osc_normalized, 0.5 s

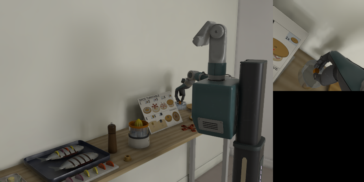R 527 -654 124, 0 0 -100, 98 -20 0, 12, tips 15 35 124, 24 61 126, 6 62 125, -10 40 59, -21 40 53. Base. Camera -310 1103 608, 56 -80 -21, -82 -57 -2

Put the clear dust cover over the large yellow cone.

[-0.286, 0.266, 0.531, -0.003, -0.002, 0.101, 1.00, 0.004, 0.019, -0.005, 0.000, 0.000, 0.000, -0.005, -0.007, -0.002, -0.006, 0.010, -0.011, -0.004, 0.011, -0.013, 0.000, 0.000, 0.000]
